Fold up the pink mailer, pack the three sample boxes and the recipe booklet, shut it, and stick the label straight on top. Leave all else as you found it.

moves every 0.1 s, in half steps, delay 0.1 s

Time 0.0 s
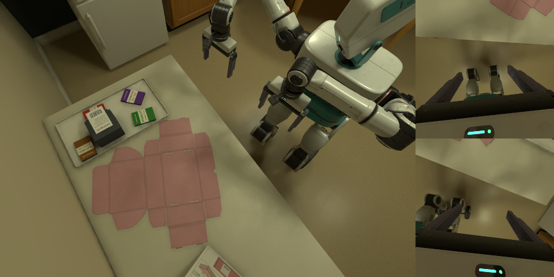C568 R517718426500600500428500569128e548651494 L569704357500600500428500569128e632648318

hold
B500500495
B500500484
B500500468
R500500502 L500500502 B500500454
B500500443
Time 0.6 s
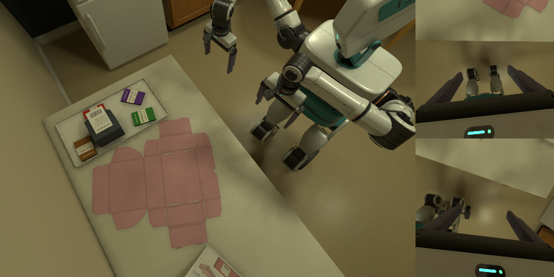C568 R518718437500600500434500575128e556651502 L564704363500600500434500575128e624649320

R500500502 L500500502 B500500435
B500500431
R502500502 B500500431
B500500436
R500500500 B500500444
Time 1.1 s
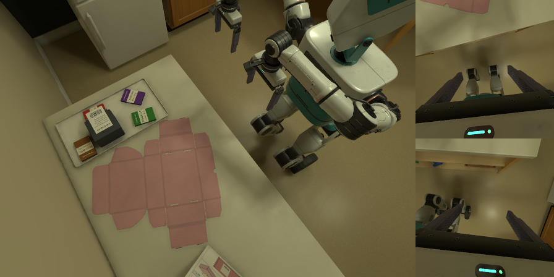C568 R529718468500600500455500590128e582651522 L554704385500600500456500590128e601648328

B500500456
B500500470
R500500498 B500500485
R498500496 L500500498 B506500494
B519500494
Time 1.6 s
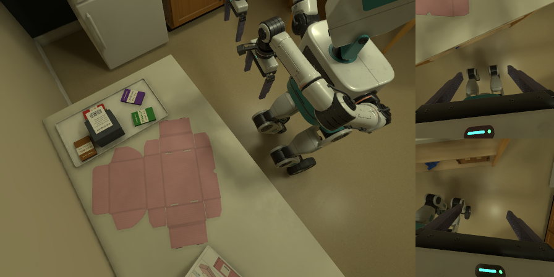C568 R534718479500600500465500594128e592651527 L552703394500600500465500594128e592648332

B534500488
B546499483
B552499480
B551499481
B543499484
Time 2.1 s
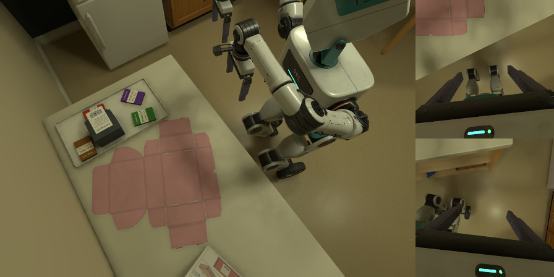C568 R515718477500600500471500596128e576651522 L527704392500600500471500596128e564648327

B530500488
B514500495
B504500506
B503500522
L498500498 B508500539
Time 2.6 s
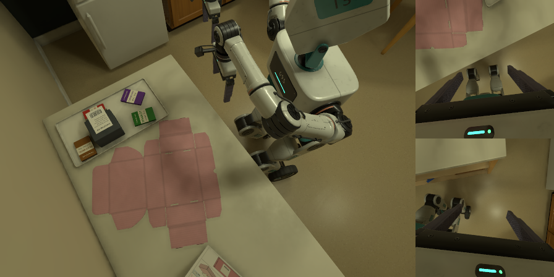C568 R507718474500600500470500595128e567651519 L519703389500600500470500595128e556648325

R496500498 B514501553
B517501561
R498500498 L500500498 B517501563
B516501559
B514500550
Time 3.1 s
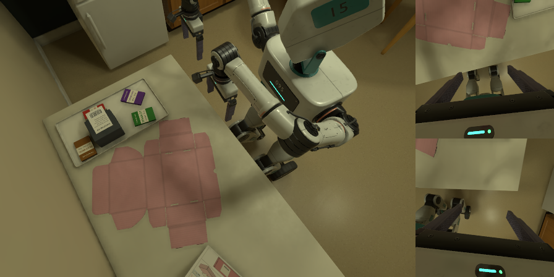C568 R485718446500600500450500586128e534651503 L516704365500600500450500586128e567649311

R502500500 B510500536
R502500502 B504500519
hold
R502500504 L502498504
hold
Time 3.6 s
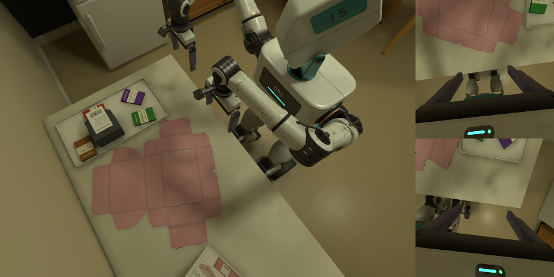C568 R480718436500600500444500583128e525651497 L517704358500600500444500583128e571649307

hold
hold
hold
R500500502
R500502504498502500500
R497504506496506500500
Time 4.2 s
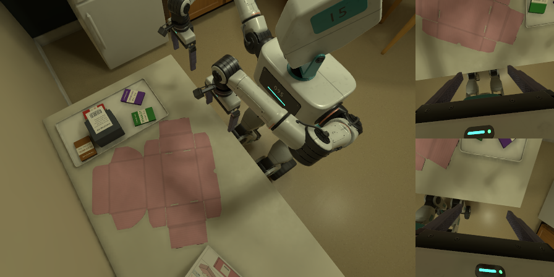C568 R480718437500600499444501583128e525652497 L517704358500600500444500583128e571648307

R495506506494508499500
R495506507492508499500e502526518
R495508509490510499500e501534522
R495512509490510499500e501538524
R495516506488512497500e499542522
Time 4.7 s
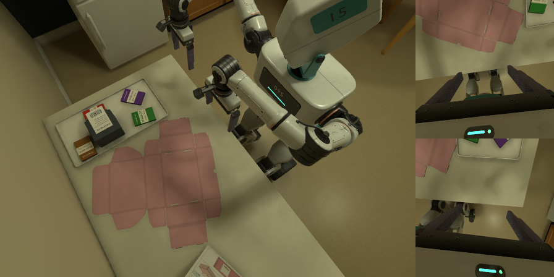C568 R479720439501600491452508587128e526659503 L517703358500600500444500583128e571648307

R496520502487512494500e498548522
R494522497487510494500e494554521
R495522491487510494500e490558519
R496524483487508494500e485560512
R495526475487506494500e477562505
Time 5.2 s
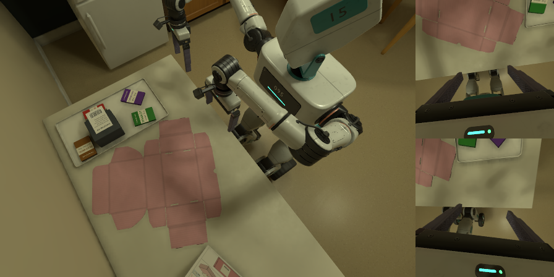C568 R478726437504597477461523589128e524674508 L517704358500600500444500583128e571649307

R496526465487504494500e474560501
R497524457489500495500e465558492
R497520451491498495500e457556485
R498516445493496495500e452546476
R497512439494494497500
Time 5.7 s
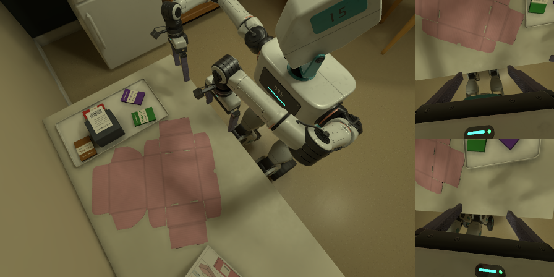C568 R477732425510594467463534586128e514690505 L517703358500600500444500583128e571648307

R499508437496492500500
R499504439500490502500e450518460 Le500500500
R499498441504490504500e449506456
R499492437505490507500e449494450 Le502498500
R498492443507490509500e455484453 Le502500500
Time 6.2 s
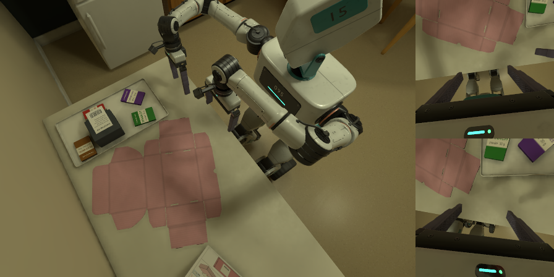C568 R477733408511595469455532583128e500694493 L517704358500600500444500583128e571648307

R495488453509492511500e463478454
R495486459511494511500e467474456
R494484463511494513500e473468459
R493484471510494515500e480462464
R493482477510496515500e484464466
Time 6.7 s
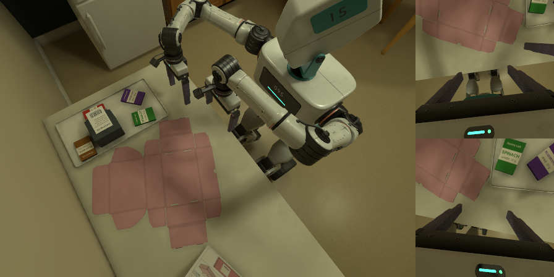C568 R475729397501598480446518582128e491685481 L517704358500600500444500583128e571648308

R490482481510498515500e487464468
R490484485509498513500e491466471
R491484489507500513500e496470479
R493486493507500511500e498474484
R494488495505500509500e499478488
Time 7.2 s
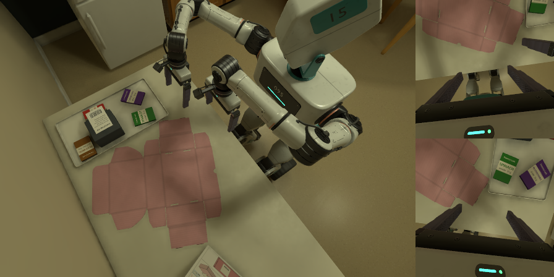C568 R473724393489599488444504583128e489677474 L517704358500600500444500583128e571648308

R494492497503500506500
R496496498
R498498500502500500500
hold
hold
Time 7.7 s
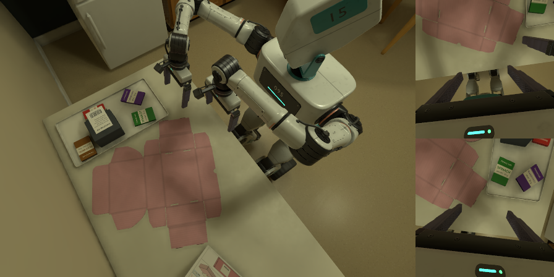C568 R472723393486599490444500583128e489675472 L517704358500600500444500583128e571648308

R488510485500500502483 L477516457495500507486
R475518469500500502467 L454532412490500517472
R470522462 L446538393488500519500
R472520465500500500460 L448536395486500519460
R472520467500500500462 L447536399486500519469
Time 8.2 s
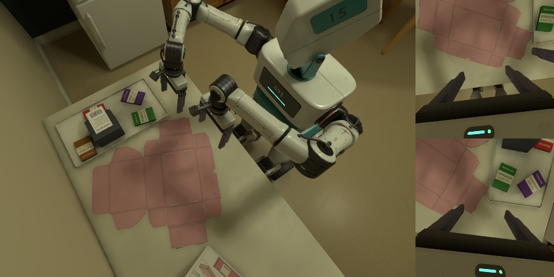C568 R466727386486599491444500583095e486675465 L506711337487599491444500583095e575653298

R470520464498500500467e489498469 L447536397488500521477e520518462
R470520464 L447536397488500521500
R472520465500500502484 L447534397486500521486
R472522465 L447534397486500519500
R470520464500500502483 L447534397488500519486
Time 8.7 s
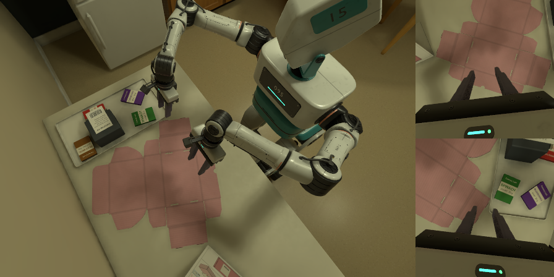C568 R458733376486599491444500583045e483676455 L492721308470593479444500583058e579659288

R470520466 L447534399488500521500
R472520467498500500484 L447534397488500521486
R472520465 L447534397486500521500e506528481
R472520467500500502489 L445532399486500521486
R475524473 L445532399488500521500
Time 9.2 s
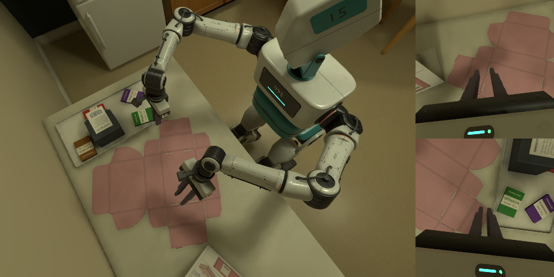C568 R450739366486599491444500583000e481678445 L478731280454583469444501583015e581668282

R478524477 L447534399488500521485
R481528486e498506484 L449534404486500521500
R485530492 L451538414488500521500
R489532495 L460552443492500513500
R492532497 L471562473
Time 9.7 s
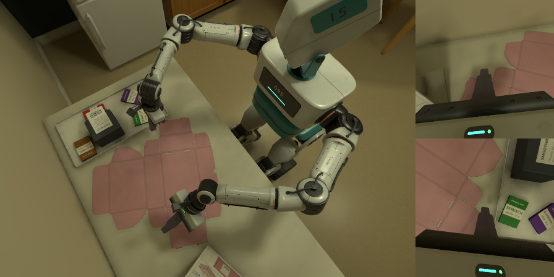C568 R446747363485598491444500583000e480681440 L465742256442571461444500583000e578680280

R494520499 L481540492
hold
hold
hold
L500500500
hold
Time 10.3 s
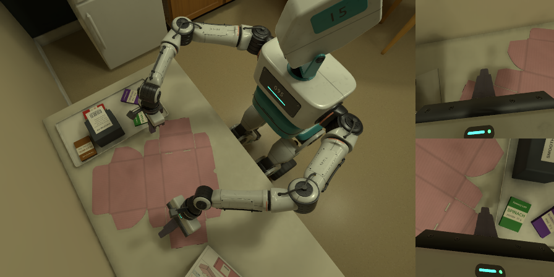C568 R445749362485598490444500583000e480682440 L463747255442571460444500583000e576684281

R502512500 L502512500
R506532499498500498500 L504534500500498502500
R506540499 L504542500
R504530500 L504530500
R506516501 L512516501502500498500
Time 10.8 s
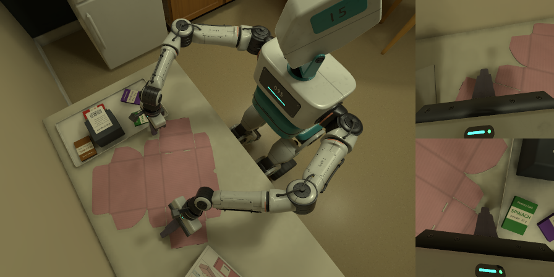C568 R446756362486598490444501583000e480686440 L464754255441570460443500582000e576687281

R512506503 L524506505505500493500
R514502504 L538502506510500487500
R514500502 L549504508514500479500
R512500499 L559508509517500474500
R512500497 L565508509517500472500
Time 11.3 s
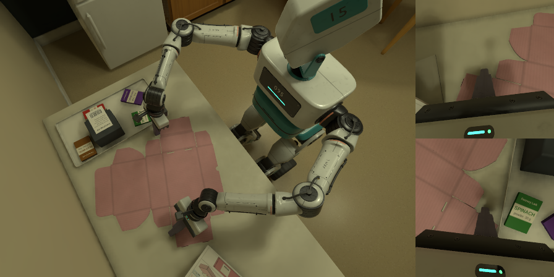C568 R449757363486598490444501583000e480686442 L474755257451581467444499583000e580684278

R512500497 L569510512520500470500
R512500499 L570510518520500470500
R510500503 L572510524520500470500
R510500503e501492506 L573510526520500470500
R510500503 L571504528517500476500
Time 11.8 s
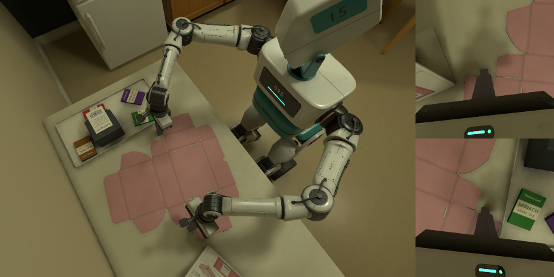C568 R452757363486598490444501583000e480685443 L493756262475595483444500583000e585682275

R511500505 L575504533512500481500
R511500505 L576504537507500489500e545482479
R512500503 L576502539505500493500
R512500503 L567502534
R510500503 L548502524502500496500
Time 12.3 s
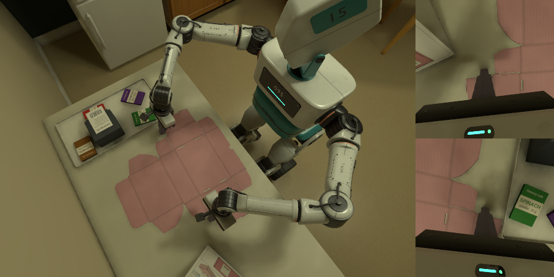C568 R455757364486598490444501583000e480685445 L513757272484598489444500583000e597678270

R506500501 L534502518
R506500501 L529502513
L521502508
R502500500 L511502505
hold
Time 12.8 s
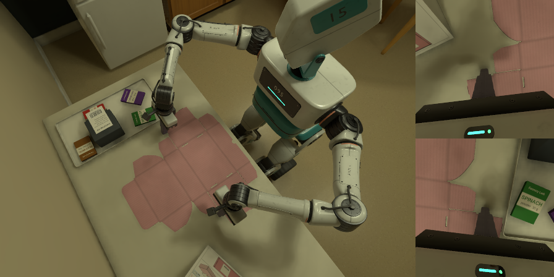C568 R457757364486598490444501583000e480685445 L519757275485598490444500583000e602678268

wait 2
B499500500
B498500500
B496500500
B494500500
B493500500
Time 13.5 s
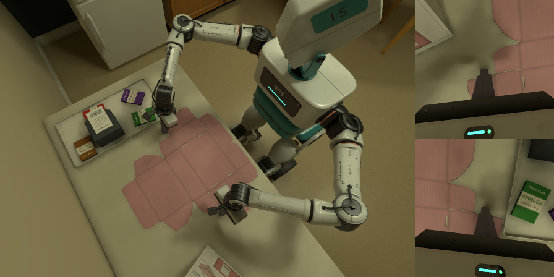C568 R458757365486598490444501583000e481685446 L520757276485598490444500583000e604678269

B492500500
R500502500 B492500500
B491500500
L500502500 B490500500
B490500500
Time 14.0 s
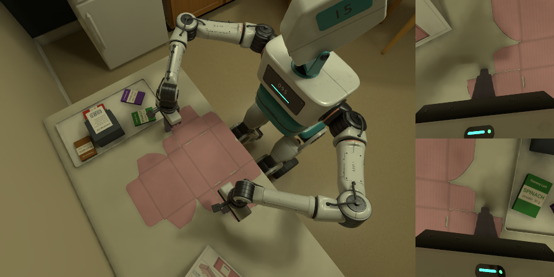C568 R461757368486598490444501583000e485685449 L524757279485598490444500583000e608678272

B490500500
B490500500
B491500500
B492500500
B493500500
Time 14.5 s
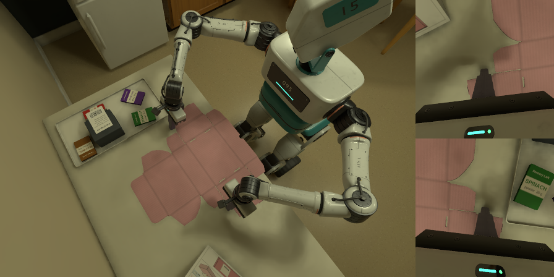C568 R466757371486598490444501583000e490685451 L528757282485598490444500583000e612678275

B494500500
B495500500
B497500500
hold
B494500500
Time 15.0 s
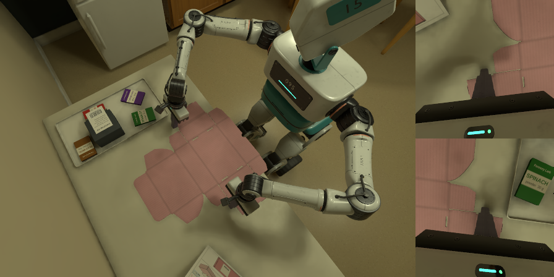C568 R468757372486598490444501583000e492685453 L531757283485598490444500583000e613678276

B481500500
B466500500
B457500500
B458500500
B468500500
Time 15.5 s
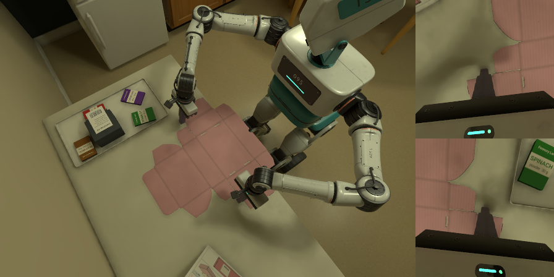C568 R481757381486598490444501583000e506685462 L543757292485598490444500583000e628678286

B485500500
hold
hold
hold
hold
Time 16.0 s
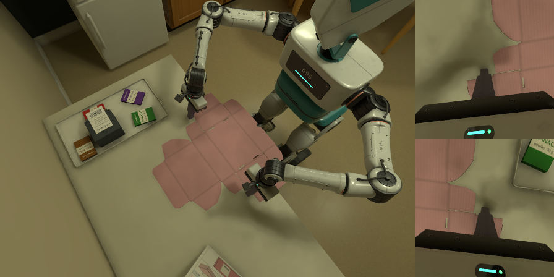C568 R486757384486598490444501583000e509685465 L549757295486599491444500583000e631678288

hold
hold
R502480496 L491488495500500500500
R513458491502500500500 L483476490504496502500
R544444485 L481476490517486510500
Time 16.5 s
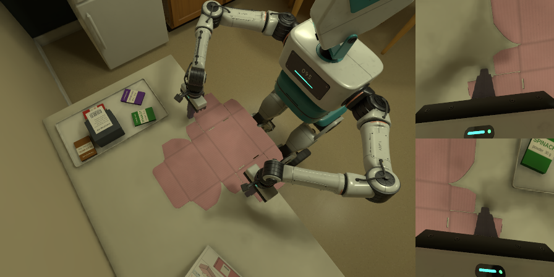C568 R487752383486599490444500583000e509683464 L547754294485599492443499582000e630677288

R577444481 L481484490528476515500
R595464479498500504500 L481488488534470518500
R601490475495498506500e504478484 L481488488534470518500
R603506476495498507500 L481490488534470518500
R606510474495500507500 L479494490534470520500
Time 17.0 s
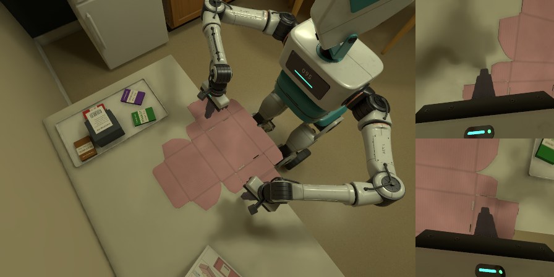C568 R512745377481597487443500582000e510676459 L542751291469594515427466559000e637683285

R606512474493500507500 L477498491532478524500
R606514474493498507500 L475500493531486530500
R606514474493498507500 L472506495528494537500
R608512474493498507500e522484416 L470510495526498541500
R608512474493500507500e531482405 L470512497525500543500
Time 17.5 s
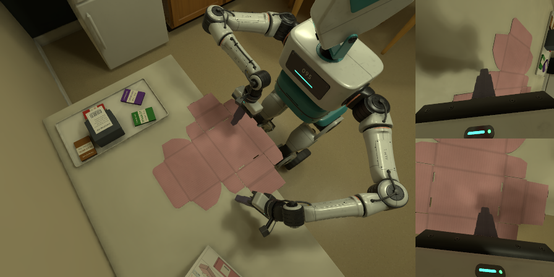C568 R541748370473594481443500582000e513673441 L534751289441573534437432536000e647695283

R599512475495500507500 L472512497524500541500
R560508485 L485508494513498526500
hold
R500500502498500500500
hold
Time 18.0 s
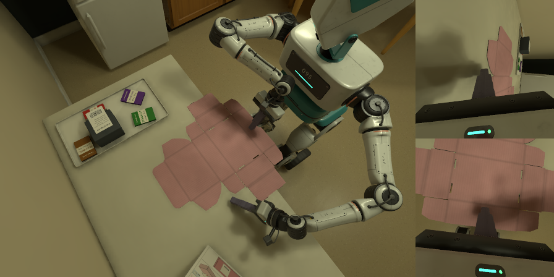C568 R555750367469593478443500582000e519672428 L531753289428556541451417528000e650704283

L500502500
hold
hold
R498500498
hold
R498500500
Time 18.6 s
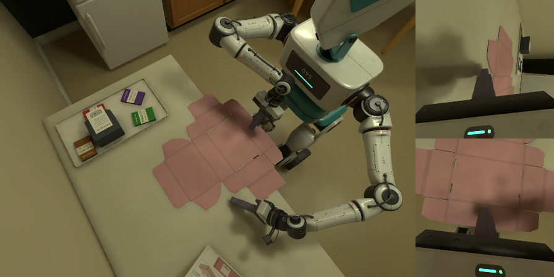C568 R555750367469593478443500582000e519672428 L531753289428556541451417528000e650704283

hold
hold
hold
R506524501 L498502502502500502500
R510544501500498500500 L495502506
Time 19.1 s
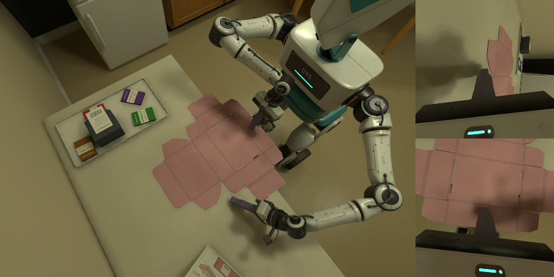C568 R555752367469593478443500582000e519673427 L530753289428555541452417527000e650704283

R506544501 L495504506502500502500
R500536500 L495504507
R498532498 L493504505502500502500
R496528496 L489504509502500502500
R496518498 L470504519
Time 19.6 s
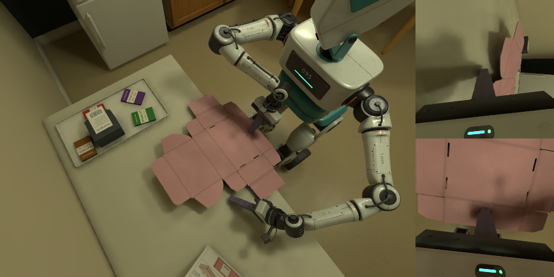C568 R556762367469593478442500581000e518679425 L528754291427553542453415526000e649705284

L446502532
L435500539e443498508
R500498500 L440502533e447498510
R500484500 L465502520e471500507
R498468500498500504500 L489500507500500502500e492498501
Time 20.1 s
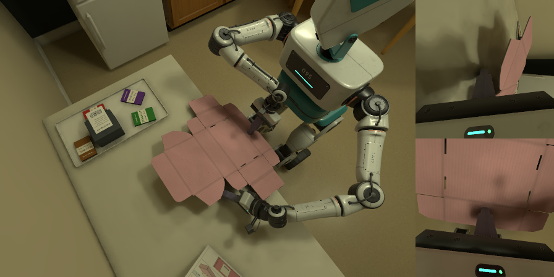C568 R555761367470593478442500581000e518679425 L514755299427553542453415526000e636706285

R489446493492500513500e510462501
R474436481485500522500e516450498
R448448458478500532500
R424468441473500539500
R417482432469500543500
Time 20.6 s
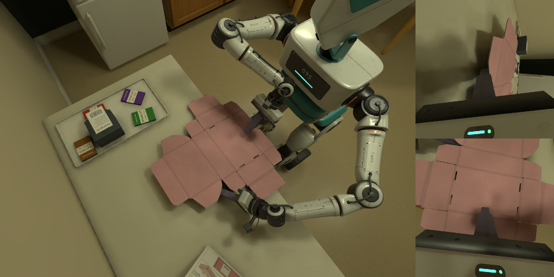C568 R545748358449578464442499581000e522670424 L514755299426553542454415526000e637706285

R421492437469500541500e516506470
R447514456476500532500
R474532477485500522500
R493536491493500511500
R502530498
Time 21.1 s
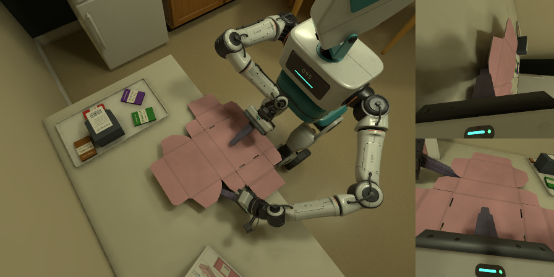C568 R533752348432555452442500582000e525676415 L514755299426553542454415526000e637706285

R504530502
R504534504
R504532504
hold
hold
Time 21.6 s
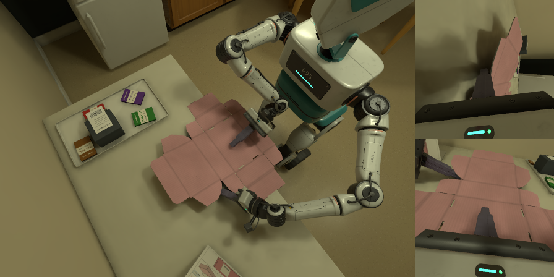C568 R533754347430552450442501582000e526679413 L515755299426553542454415527000e636706285

L500474498510504499500
L504446498518510500500
L519428510520514502500
L537424528520522502500
L551432544512536503500
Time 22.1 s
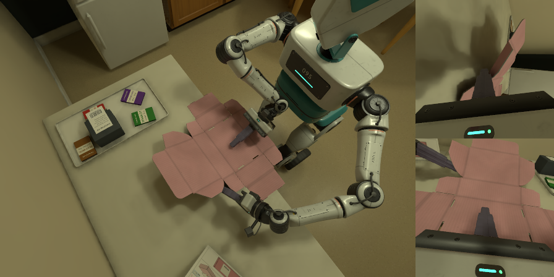C568 R533754347430551450442501582000e526679413 L520741302432546557457412520000e637704285

L560446553502544504500
L565462562494544503500
L565472568486538500500
L559482569478530499500e523470493
L550490570476522497500e529468493
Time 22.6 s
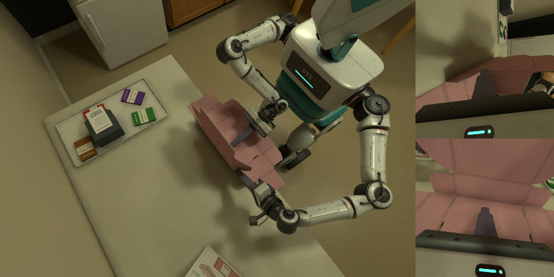C568 R533754347430551450442501582000e526679413 L537730316453552572469415542000e641698284

L541510563479510494500e529472493
Re500502500 L533530548481498490500
L527536541483494488500
L518534536485494488500
L483528510485502488500
